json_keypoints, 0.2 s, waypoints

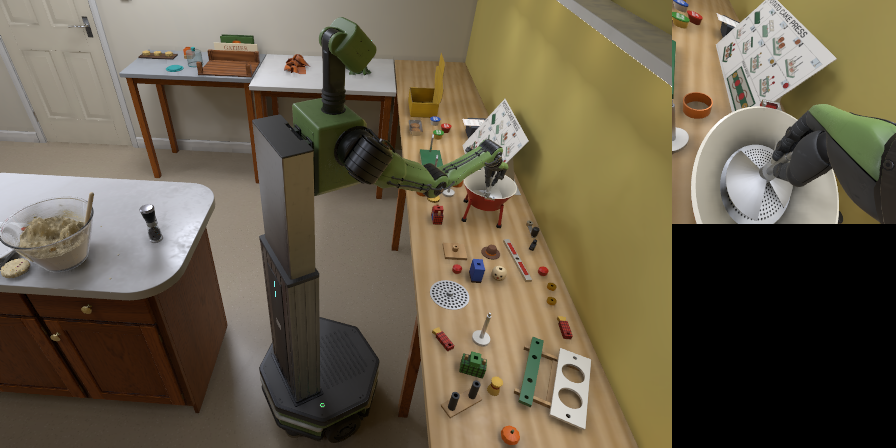R 736 -24 154, 2 3 -100, 97 25 3, 3, tips 15 37 124, 24 54 126, 6 56 125, -10 44 55. Base. Camera -482 -1034 1116, 36 69 -63, 89 -46 2
{"arm": {"points": [732.8, -27.6, 273.9, 724.5, -26.8, 153.6, 747.0, -21.0, 154.4], "thumb": [15.0, 36.9, 124.2], "index": [24.1, 54.1, 125.6], "middle": [6.2, 56.1, 124.7], "ring": [-10.0, 43.5, 55.3]}, "base": [0.0, 0.0, 0.000]}

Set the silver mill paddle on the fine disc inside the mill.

{"arm": {"points": [732.9, -27.3, 271.4, 726.4, -26.4, 151.1, 745.8, -21.5, 151.8], "thumb": [16.6, 44.9, 121.9], "index": [22.8, 48.7, 123.5], "middle": [6.0, 54.2, 124.2], "ring": [-10.0, 43.6, 55.3]}, "base": [0.3, 0.0, 0.000]}
